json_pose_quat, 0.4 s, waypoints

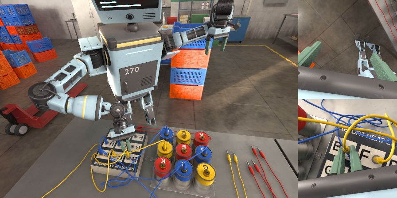R 475 -253 106, 53 -8 -84, -14 -99 1, 12. L 328 376 438, 1 0 -100, 0 -100 0, 110. Base. Camera 904 -326 710, -74 35 -58, 45 89 -4
{"right": {"position": [0.475, -0.253, 0.106], "rotation": [0.024, 0.957, -0.065, 0.281], "gripper": 0.012}, "left": {"position": [0.328, 0.376, 0.438], "rotation": [0.002, 1.000, 0.000, 0.003], "gripper": 0.110}, "base": [0.000, 0.000, 0.000]}

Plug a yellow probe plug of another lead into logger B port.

{"right": {"position": [0.475, -0.253, 0.093], "rotation": [0.023, 0.959, -0.065, 0.276], "gripper": 0.000}, "left": {"position": [0.328, 0.376, 0.439]}}
